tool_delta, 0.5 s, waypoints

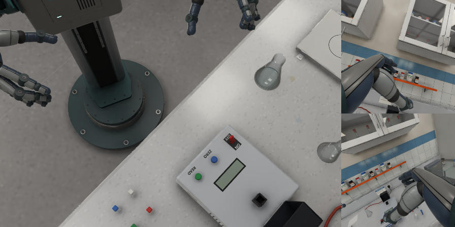R -214 542 277, 90 43 1, 8 -14 -99, 93, tips 15 -10 122, 21 103 119, 4 105 123, -13 105 119, -28 101 98. L 85 523 349, -6 25 -97, -81 56 19, 91, tips 15 10 122, 19 -103 119, 4 -87 123, -13 -93 122, -28 -96 101. Camera 1028, 0 94 33, 100 0 0

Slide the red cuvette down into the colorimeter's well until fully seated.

R500500500 L500500500500500500475t500500500i497500500m503551465r504560459l510563473
